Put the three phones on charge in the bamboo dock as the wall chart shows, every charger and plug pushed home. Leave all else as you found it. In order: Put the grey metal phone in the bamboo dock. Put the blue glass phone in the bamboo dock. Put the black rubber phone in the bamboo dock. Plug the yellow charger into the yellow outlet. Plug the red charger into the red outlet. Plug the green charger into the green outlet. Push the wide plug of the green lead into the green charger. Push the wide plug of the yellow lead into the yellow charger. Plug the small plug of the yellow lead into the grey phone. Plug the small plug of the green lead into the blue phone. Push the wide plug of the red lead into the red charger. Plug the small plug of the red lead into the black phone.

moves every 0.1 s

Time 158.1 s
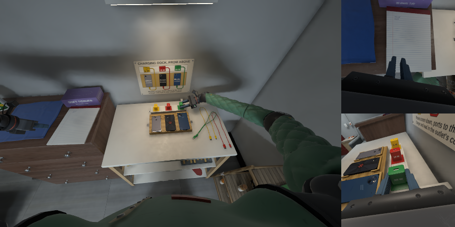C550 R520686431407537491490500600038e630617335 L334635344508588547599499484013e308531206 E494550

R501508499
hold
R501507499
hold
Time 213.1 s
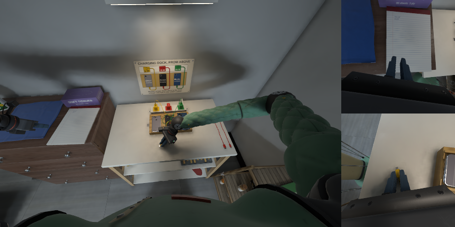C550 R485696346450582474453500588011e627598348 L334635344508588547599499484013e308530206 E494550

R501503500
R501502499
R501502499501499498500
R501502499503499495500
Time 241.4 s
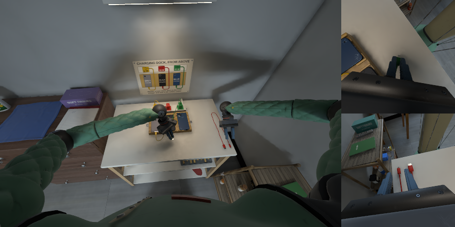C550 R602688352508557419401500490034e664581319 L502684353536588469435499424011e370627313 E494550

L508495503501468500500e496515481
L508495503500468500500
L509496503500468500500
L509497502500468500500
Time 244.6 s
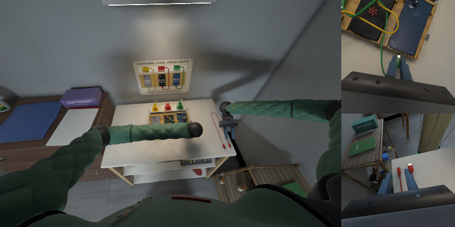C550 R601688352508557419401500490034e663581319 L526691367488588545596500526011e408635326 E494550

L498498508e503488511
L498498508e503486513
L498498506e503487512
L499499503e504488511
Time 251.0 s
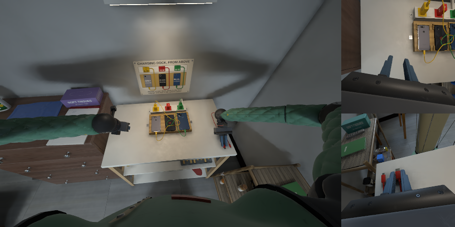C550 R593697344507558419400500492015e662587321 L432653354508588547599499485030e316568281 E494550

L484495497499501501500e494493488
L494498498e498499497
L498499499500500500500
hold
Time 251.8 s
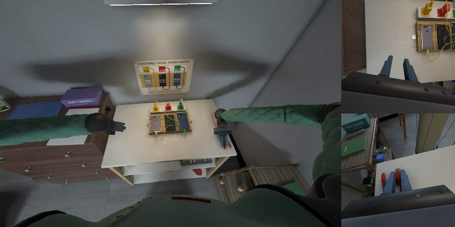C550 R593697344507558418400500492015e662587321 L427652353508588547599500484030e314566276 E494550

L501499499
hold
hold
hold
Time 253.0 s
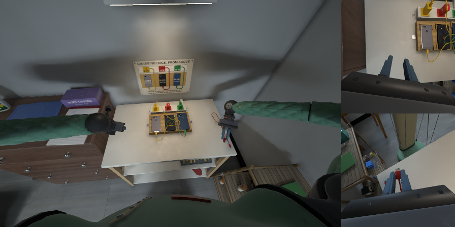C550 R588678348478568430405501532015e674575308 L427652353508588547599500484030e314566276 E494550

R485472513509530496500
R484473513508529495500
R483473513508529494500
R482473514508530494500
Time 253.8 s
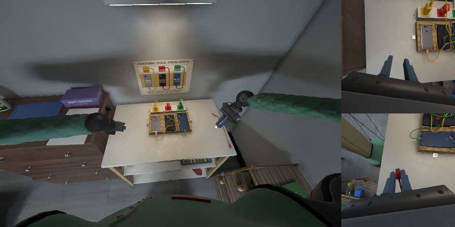C550 R573657361454586481464502593015e684563291 L427652353507588547599500484030e314566277 E494550

R480479517503529491500e496495511
R479480517502529490500e493497518
R478481517501529490500e489499525
R477482518500529490500
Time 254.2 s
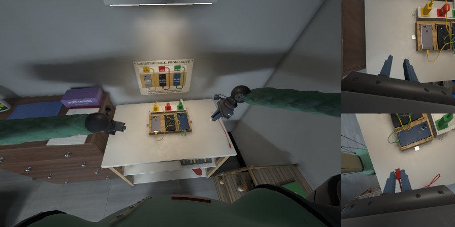C550 R565649369463593502507501600015e683561297 L427652353507588547599500484030e314566277 E494550

R477484518498530490500
R477485519497530491500
R477486519496530491500
R476487520495530491500
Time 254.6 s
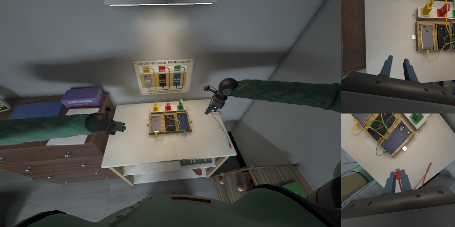C550 R555643378479597510549502587015e675562311 L427652353507588546599500484030e314566277 E494550

R476489520495529491500e466501549
R476490519494529492500
R476491519493529493500
R476493520492529495500
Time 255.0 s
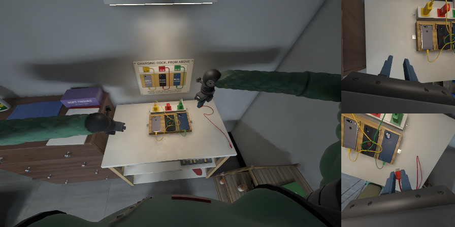C550 R546640385493599508578501562015e661563330 L428652353507588547599500484030e314566276 E494550

R476495520492529496500
R475496520491530496500
R476498520491529497500e461506533
R476499521490529498500e464506529
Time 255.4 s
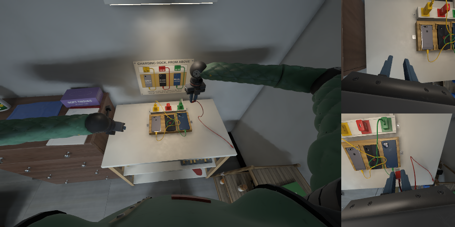C550 R535638395500600494598501518015e647565343 L428652353508588547599500484030e314566276 E494550

R476501520491529499500e466508525
R476502520491529501500
R477504520491529502500
R478505519491528503500
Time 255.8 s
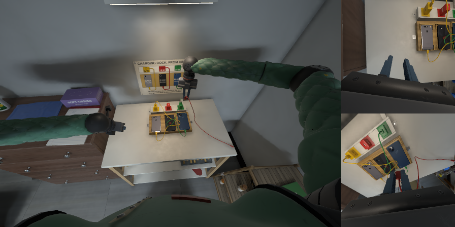C550 R524640404494598480597501475015e636569351 L428652352508588547599500484030e315566276 E494550

R477507520491529504500
R477508520492529505500
R478510519493529506500
R479511519494529507500
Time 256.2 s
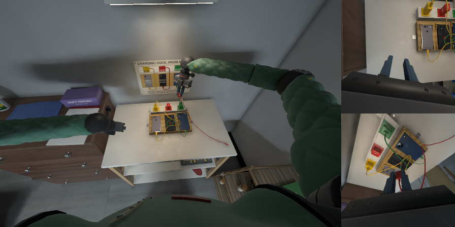C550 R515643412481595474581500441015e629575354 L428652352508588547599500484030e315566276 E494550

R478513519494530508500
R479514518494530508500e488518502
R480515518496530509500e492519499
R482516517497528509500
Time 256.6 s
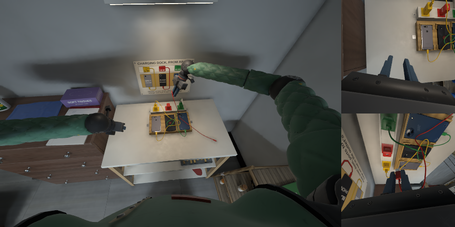C550 R504650422457588480542500409015e626582353 L428652352508588547599500484030e315566275 E494550

R483520514498526509500
R485525513498524508500
R491532508500515506500
R496536502501506503500
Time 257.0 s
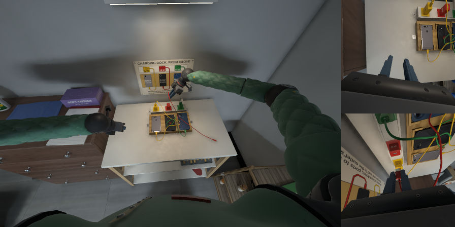C550 R498659427444583492512499401015e625591351 L428652352508588547599500484030e315566276 E494550

R498535499
R499528499
R499519499
R500510499
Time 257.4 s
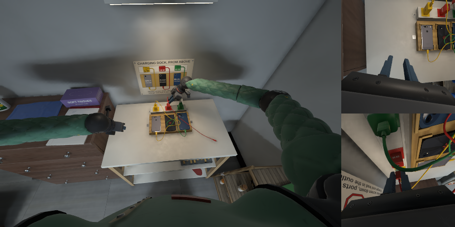C550 R497674428443582495510500400015e622598350 L428652352508588547599500484030e315566275 E494550

R500504498
hold
R501498499
hold
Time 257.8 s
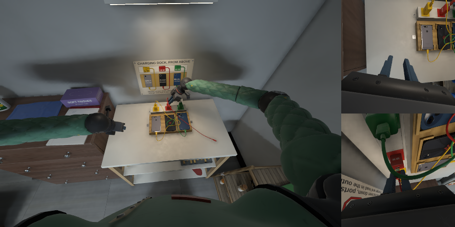C550 R497675428443582495510500400015e621599350 L428652352508588547599500484030e315566276 E494550

hold
hold
hold
R502498499
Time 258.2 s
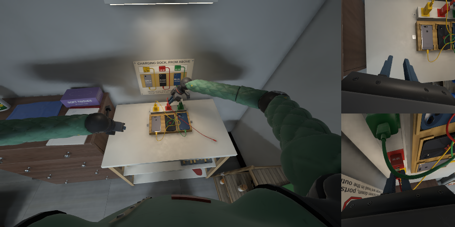C550 R497675428443582495510500401015e621599350 L428652352508588547599500484030e315566276 E494550

R503498499
hold
hold
hold
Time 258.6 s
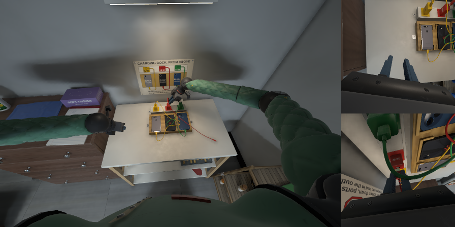C550 R497675428443582495510500401015e622598350 L428652352508588547599500484030e315566276 E494550

hold
hold
hold
hold
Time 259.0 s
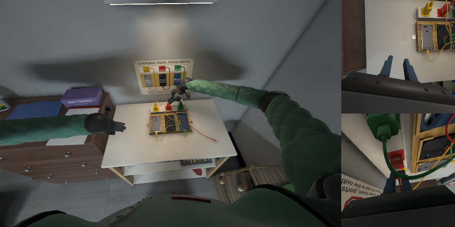C550 R497675428443582495510500401015e622598350 L428652352508588547599500484030e315566276 E494550

hold
hold
R500501498499501500500
R500502497
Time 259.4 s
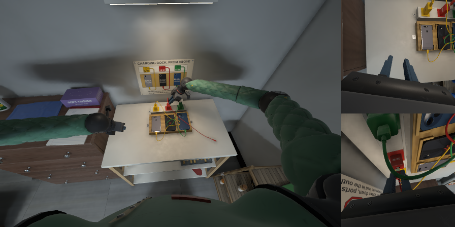C550 R497675428443582495510500400015e622599350 L428652352508588547599500484030e315566276 E494550

R500503497
R501502499
R501502499
R501502499
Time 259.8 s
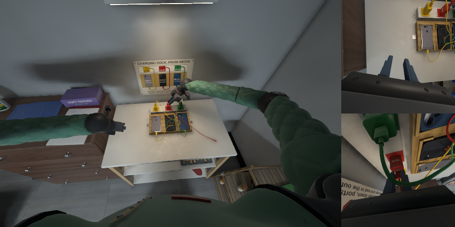C550 R497677427442582494509500400015e621599350 L428652352508588547599500484030e315566276 E494550

R501503499
R501503499
R501503499
hold
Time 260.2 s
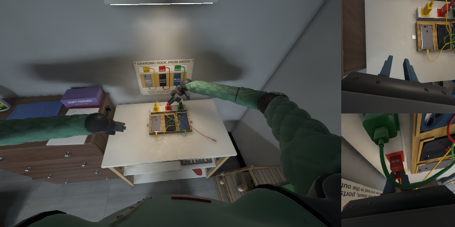C550 R497677428442581494509500400015e621600350 L428652353508588547599500484030e315566276 E494550

hold
R501505499
R501507499
R501508498
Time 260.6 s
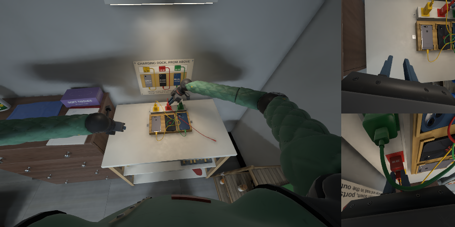C550 R497678428442581494509500400015e621600350 L428652353508588547599500484030e315566276 E494550

R501509498
R501511498
R501510498
hold
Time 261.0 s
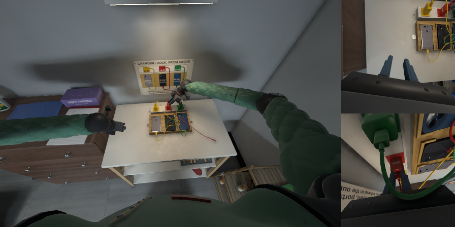C550 R497679428442581494509500400015e621601350 L428652353508588547599500484030e315566277 E494550

R501509498
hold
hold
R501505498
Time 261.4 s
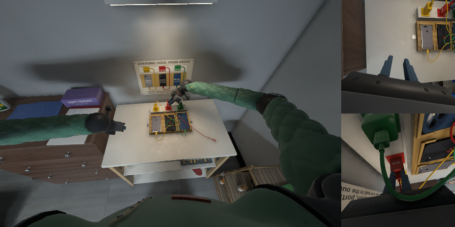C550 R497679428441581494509500400015e620601350 L428652353508588547599500484030e315566277 E494550

R501503498500500498519
R501502498
hold
hold
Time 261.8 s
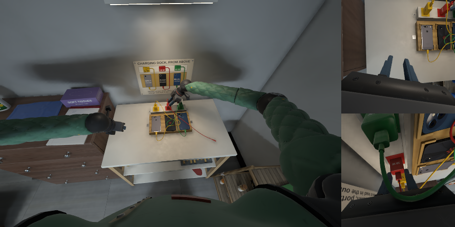C550 R497679428443582494509499400034e620601350 L428652353508588546599500484030e315566276 E494550

hold
hold
hold
R503496499 L510501499500504500500
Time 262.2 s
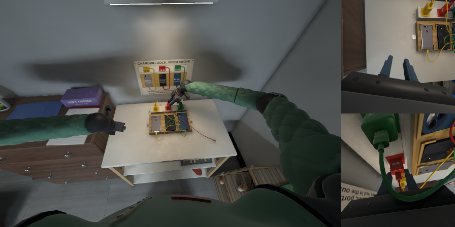C550 R497679427443582494509500400034e620601350 L428652353508588547599500484030e315566276 E494550

R506490499 L522504498500508500500
R511480500 L539507498500515500500e517508534
R514471501 L553510498500521500500e523509545
R513462501 L563512498500524500500e529512552
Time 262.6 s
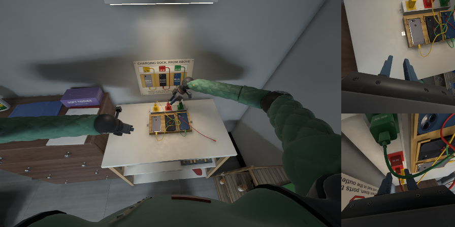C550 R501672428443582494509500400034e625597349 L443655352517588544594500465030e321569287 E494550

R510456500499500500500 L566514496500526500500e535512555
R507449498 L566514496500526500500e538510555
R509451496500497498500 L563513496500526500500e541508553
R521461490502490494500 L565513496500526500500e544506554
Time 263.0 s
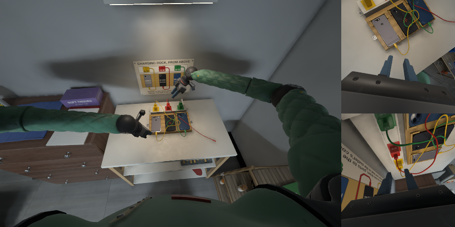C550 R503656427443582494509499400034e630587349 L466661351530588536577500436030e335574309 E494550

R537477483503482490500 L565513497500526500500e549503554
R550487480504477487500 L566513497500526500500e553500553
R557492478505475485500 L566513497500526500500e558496552
R559496476507474485500 L563513496500525500500e560494548
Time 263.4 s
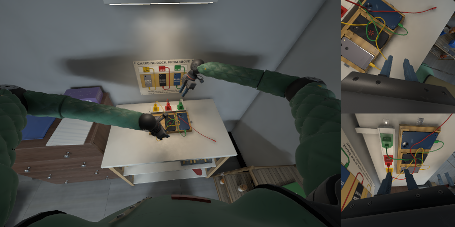C550 R520647421460590485535501406034e639577346 L494667350541589522547500412030e358574332 E494550

R560497475508473485500 L561513496500525499500e564490545
R560497475510473485500 L561513496500525499500e568488542
R560497475511473486500 L562513496500526500500e574486540
R560497475512473488500 L561513497500525500500e576486535
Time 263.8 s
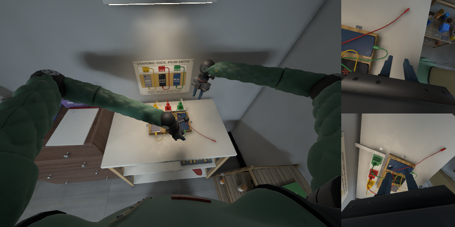C550 R548645409488599489572501431034e652568336 L525674349546589503505500400030e386570349 E494550

R559498476513473489500 L560513497500524500500e575490528
R559498476514473490500 L558512497500522500500e572497521
R557498476515473492500 L553512496500518500500e565504514
R556498476515474494500 L548511497500514499500e555514507
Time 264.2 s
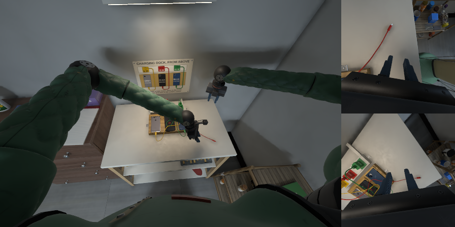C550 R570645401501600505592501460034e668562318 L546680348545589489477500403030e415568359 E494550

R555497477515475496500 L545510497500512499500e548519503
R553498477514478497500 L539509497501509500500e542522500
R551499478513480498500 L533507498501507500500e534522498
R548498480511483499500 L523505498500505500500e524519497
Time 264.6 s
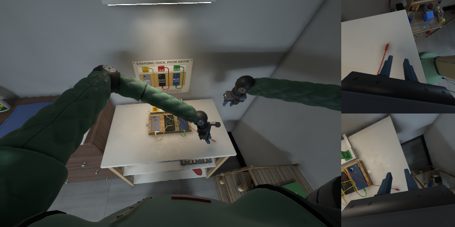C550 R595645391500595530600501498034e683557291 L566685348543589481460500408030e431574360 E494550

R544499482508486500500 L514502499500503500500e517512498
R537499484507490501500 L505500499
R531499487506492501500
R521498491504494500500
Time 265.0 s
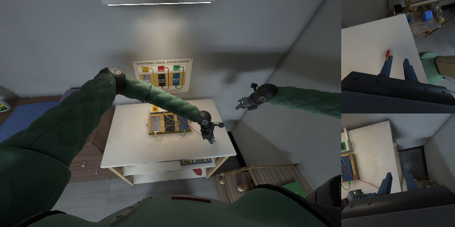C550 R612645385494592540599500515034e690553270 L569686348542589480458500409030e435576360 E494550

R513498494502496500500
R505499497
R501499498
hold
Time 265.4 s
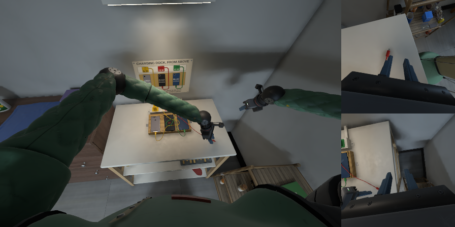C550 R616645383492591541598500518034e691551265 L569686348542589480458500409030e435576360 E494550

hold
hold
hold
hold
